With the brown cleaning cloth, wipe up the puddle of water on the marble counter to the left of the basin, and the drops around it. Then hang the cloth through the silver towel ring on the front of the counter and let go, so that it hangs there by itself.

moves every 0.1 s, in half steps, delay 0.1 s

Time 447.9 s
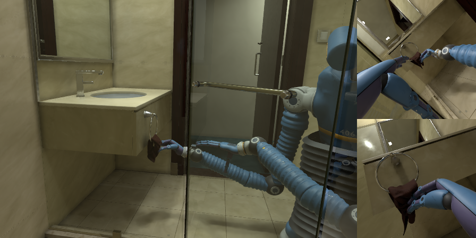C512 R473618588418507443448447567000t514534644i524548643m506549642r489565638e642667586 L548618547451584524575555463116t515527639i527339611m504328617r482337612e636610412

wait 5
R502500500
R502506500
R504510499
R504510499
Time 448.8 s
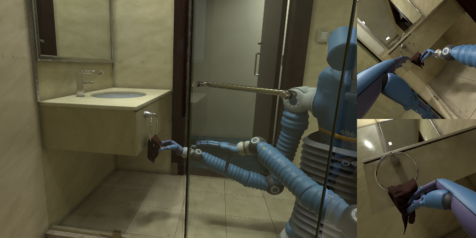C512 R473619588418507443448447567000t514534644i524548643m506549642r489565638e642666588 L548618547451584524575555463116t515527639i527339611m504328617r482337612e636610412

R504510501e508496524
R504510501e508496526
R502510498e507494532
R500508498e504494535
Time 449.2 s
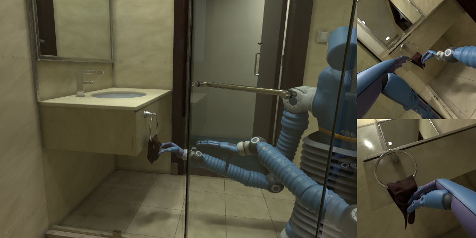C512 R474623588418507443448447567000t514534644i524548643m506549642r489565638e645666594 L548618547451584524575555463116t515527639i527339611m504328617r482337612e636610412

R500502498e503494531
R502500500e502496525
Re501496516
hold
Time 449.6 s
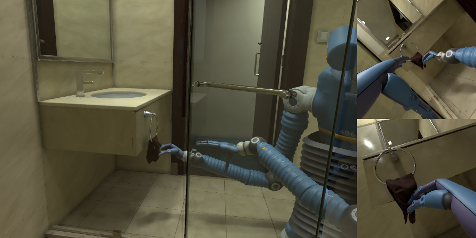C512 R474625588418507443448447567000t514534644i524548643m506549642r489565638e646665597 L548618547451584524575555463116t515527639i527339611m504328617r482337612e636610412

hold
hold
hold
hold
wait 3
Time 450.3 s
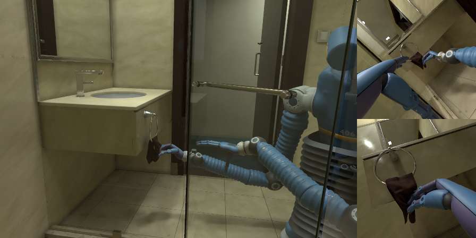C512 R474625588418507443448447567000t514534644i524548643m506549642r489565638e646665597 L548618547451584524575555463116t515527639i527339611m504328617r482337612e636610412

Rt499489500i499504500m500504499r500505500
Rt498488500
Rt499494502i499504500m500504500r500505500
Rt499495502i499504500m500505501
Rt499494502i499504500m500505501
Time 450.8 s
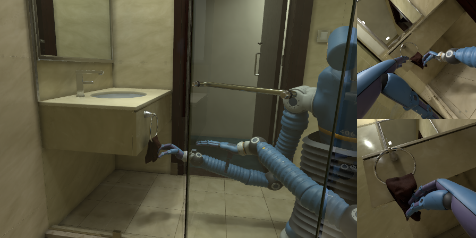C512 R474625588418507443448447567013t512525646i523552643m506554641r489571638e646665597 L548618547451584524575555463116t515527639i527339611m504328617r482337612e636610412

Rt499491501i500504500m500505500
Rt498490500i500504499m500505500
Rt498488499i501504499m500504500
Rt498488499i501504500
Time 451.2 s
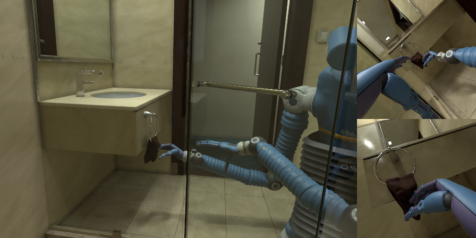C512 R474625588418507443448447567031t510513646i522557642m506560642r489571638e646665597 L548618547451584524575555463116t515527639i527339611m504328617r482337612e636610412

Rt498488499i501504501
Rt498488498
Rt498487497
Rt499489498
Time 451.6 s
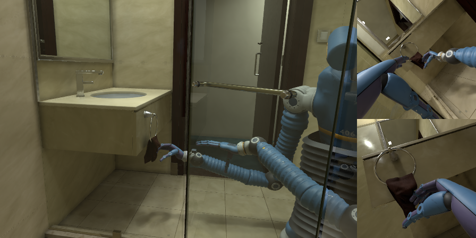C512 R474625588418507443448447567046t508500645i523561643m506561642r489571638e646665597 L548618547451584524575555463116t515527639i527339611m504328617r482337612e636610412

hold
hold
hold
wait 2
R506494499
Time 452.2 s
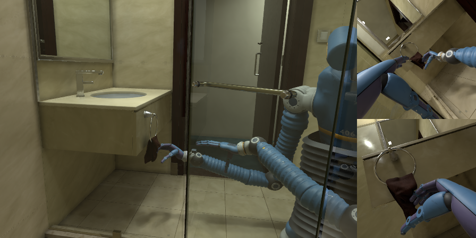C512 R474625588418507443448447567055t507491643i523561643m506561642r489571638e646665597 L548618547451584524575555463116t515527639i527339611m504328617r482337612e636610412

R512494500
R518494499
R524494500
R531494499
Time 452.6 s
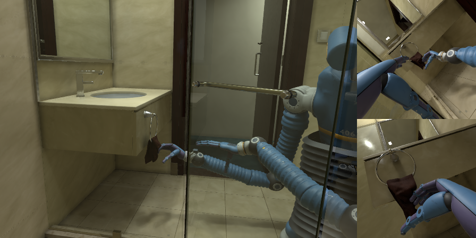C512 R476625588418507443448447567055t507491643i523561643m506561642r489571638e648665597 L548618547451584524575555463116t515527639i527339611m504328617r482337612e636610412

R536494500
R543494499504500503500e542490550
R551492500507500505500e552474600
R560490506513500506500e557454643
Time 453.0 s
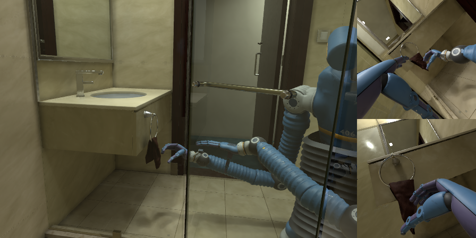C512 R486625588418508443449445566055t507491643i523561643m506561642r489571638e658664604 L548618547451584524575555463116t515527639i527339611m504328617r482337612e636610412

R568486507517500509500e558436664
R576484509518498511500e558424664
R582484508520498513500e557418645
R586482508522498516500e558418625
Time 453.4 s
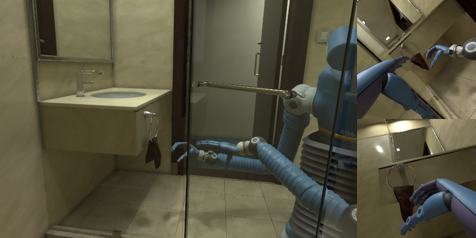C512 R499623590418509444453434559055t507491643i523561643m506561642r489571638e669654627 L548618547451584524575555463116t515527639i527339611m504328617r482337612e636610412

R586482508522498516500e558420605
R584484510522498514500e555424586
R578484509522498512500e551428571
R568486507518498511500e543440556
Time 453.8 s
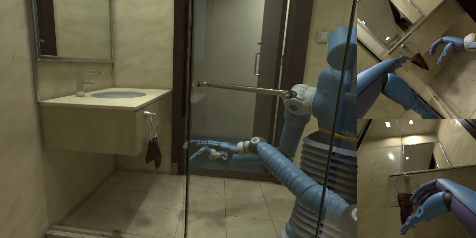C512 R517620592417510445460421546055t507491643i523561643m506561642r489571638e683638648 L548618547451584524575555463116t515527639i527339611m504328617r482337612e636610412

R556488505512498510500e534452542
R542492505511500508500e523464530
R530492503507500505500e517472521
R518494503504500503500e506484511
